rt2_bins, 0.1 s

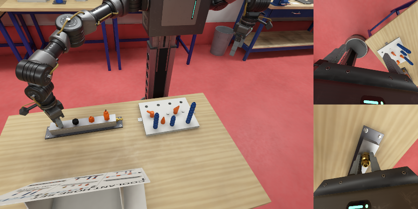R 491 -690 63, 0 0 -100, -84 -54 0, 23. L 430 197 337, 0 0 -100, 60 -80 0, 110. Base. Camera 1070 -437 729, -65 25 -72, 28 96 8

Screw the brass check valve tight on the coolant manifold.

0 128 128 128 128 128 107 254 128 128 128 128 128 128 0 128 128 128
